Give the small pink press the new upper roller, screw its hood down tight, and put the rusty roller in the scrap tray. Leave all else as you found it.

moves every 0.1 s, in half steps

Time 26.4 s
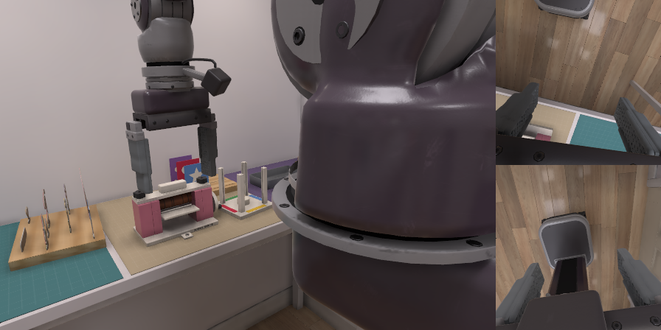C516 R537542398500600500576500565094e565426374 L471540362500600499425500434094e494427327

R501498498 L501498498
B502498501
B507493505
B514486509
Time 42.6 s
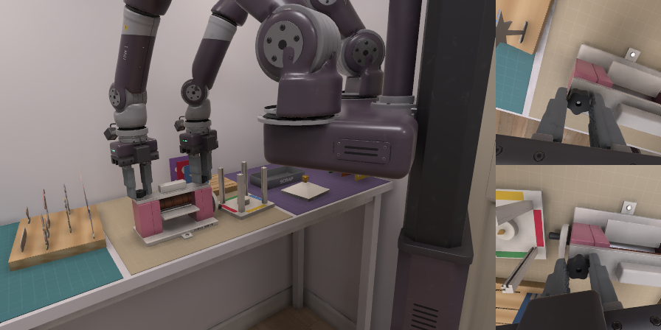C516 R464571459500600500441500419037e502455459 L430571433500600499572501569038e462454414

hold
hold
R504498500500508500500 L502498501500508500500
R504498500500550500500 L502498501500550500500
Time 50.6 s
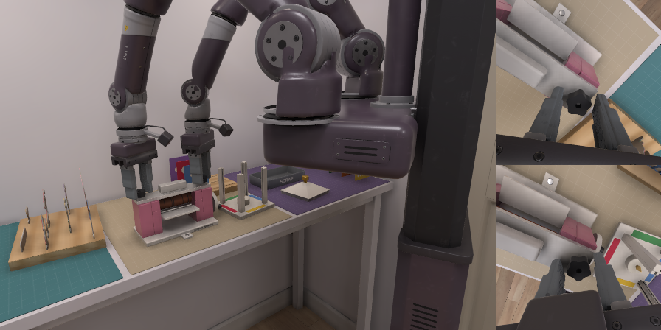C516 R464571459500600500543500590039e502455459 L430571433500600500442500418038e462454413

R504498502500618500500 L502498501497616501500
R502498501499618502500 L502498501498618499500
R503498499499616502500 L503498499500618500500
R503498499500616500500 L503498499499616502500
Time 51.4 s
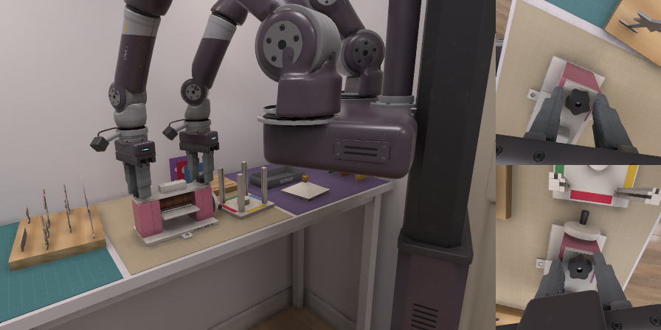C516 R464571459500600500579500439039e502454459 L430571433500600500433500574038e462454414

R504500500500618500500 L503498499498618499500
R502500501500610500500 L502498501500610500500
R500498500499566502500 L502498501502566501500
R503498499500522500462 L503498499500522500462
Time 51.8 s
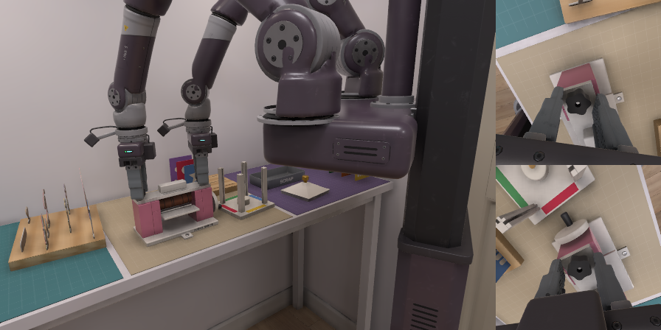C516 R464571459500600500527500404039e502454459 L430571433500600500490500600038e462454413

hold
hold
R502498501
R502498501502492501500 L502498501499492502500
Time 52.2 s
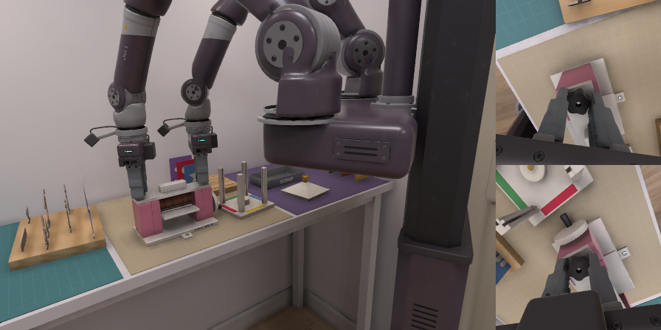C516 R465571459500600500527500404027e502454459 L430571433500600500490500599027e462454414

R502498501502450501500 L502498501500450500500
R502498501500406500500 L502498501502406501500
R502498501500386500500 L502498501502386501500
R502498501501384503500 L503498499502384501500
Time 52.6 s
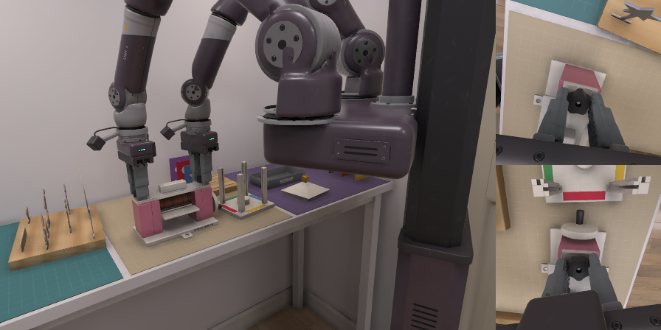C516 R465571459500600500583500444027e502454459 L430571433500600499428500569027e462454414

R502498501499384502500 L503498499502384501500
R502498501500384500500 L503498499503382499500
R502498501502382501500 L503498499503382499500
R502498501500382500500 L503498499502384501500
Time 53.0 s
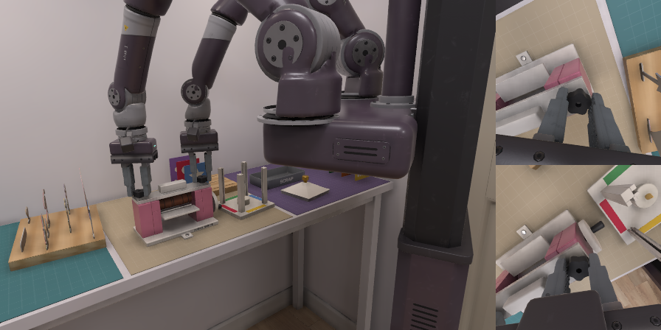C516 R464571459500600500595500530027e502454459 L430571433500600500401500487027e462454413

R502498501500384500500 L503498499500384500500
R502498501499384502500 L503498499500382500500
R502498501500382500500 L504498500502382501500
R502498501500382500500 L504498500502384501500
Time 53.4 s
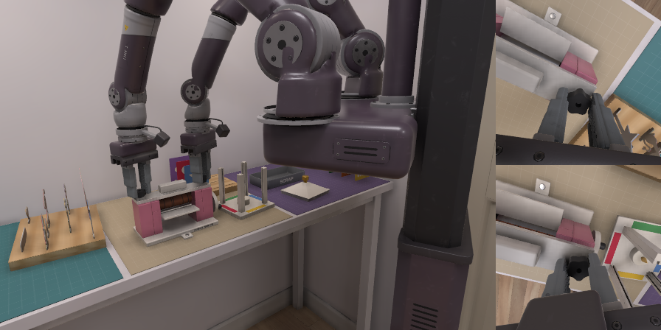C516 R464571459500600500536500593027e502454459 L430571433499600500448499414027e462454414

R502498501499384502500 L504498500501384498500
R502498501499384502500 L504498500501384498500
R502498501500384500500 L504498500503384499500
R504498502500384500500 L504498500503382499500
